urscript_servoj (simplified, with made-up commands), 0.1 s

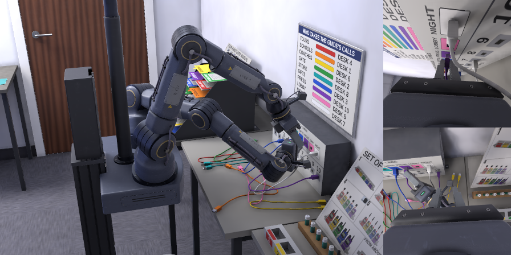R joints -27 22 -32 105 -14 26 5, 545 -246 246, 50 0 -87, 1 -100 0, 28. L joints -51 104 -27 34 -75 87 31, 625 -96 150, 73 69 0, 0 0 -100, 12. Torso joints 531. Base. Camera -92 -1559 938, 18 90 -40, 98 -22 -3
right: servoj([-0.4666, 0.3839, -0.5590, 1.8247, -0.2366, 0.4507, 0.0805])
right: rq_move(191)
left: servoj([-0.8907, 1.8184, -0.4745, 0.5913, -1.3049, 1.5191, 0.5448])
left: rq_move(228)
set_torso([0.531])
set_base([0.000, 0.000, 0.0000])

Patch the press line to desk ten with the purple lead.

left: servoj([-0.8816, 1.8281, -0.4777, 0.5654, -1.3071, 1.5212, 0.5322])
left: rq_move(255)
set_base([0.000, 0.000, -0.0002])
